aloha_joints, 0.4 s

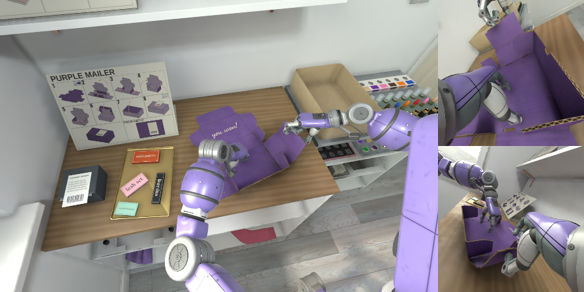R joints 101 62 -67 95 118 -43 -35, 579 -174 909, 12 40 -91, 58 71 39, 30, tips 16 16 107, 16 78 108, 6 44 74, -10 40 66. L joints 96 25 -56 76 80 -71 -33, 604 37 817, 0 0 -100, -31 95 0, 42, tips 15 -7 125, 15 -85 125, 6 -44 70, -10 -41 62. Torso joints 319. Base. Camera 253 272 1548, 52 -24 -82, -41 -91 0
[1.675, 0.441, -0.980, 1.328, 1.391, -1.238, -0.578, 0.44, 0.015, -0.007, 0.125, 0.015, -0.085, 0.125, 0.006, -0.044, 0.070, -0.010, -0.041, 0.062, 1.765, 1.088, -1.176, 1.659, 2.066, -0.745, -0.613, 0.31, 0.016, 0.016, 0.107, 0.016, 0.078, 0.108, 0.006, 0.044, 0.074, -0.010, 0.040, 0.066, 0.319, 0.000, 0.000, 0.000]

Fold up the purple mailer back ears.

[1.663, 0.441, -0.983, 1.321, 1.390, -1.231, -0.587, 0.49, 0.015, -0.005, 0.125, 0.015, -0.089, 0.125, 0.006, -0.043, 0.073, -0.010, -0.040, 0.064, 1.858, 0.955, -1.217, 1.611, 1.966, -0.793, -0.409, 0.31, 0.017, 0.016, 0.107, 0.016, 0.078, 0.107, 0.006, 0.044, 0.074, -0.010, 0.040, 0.066, 0.319, 0.000, 0.000, 0.000]
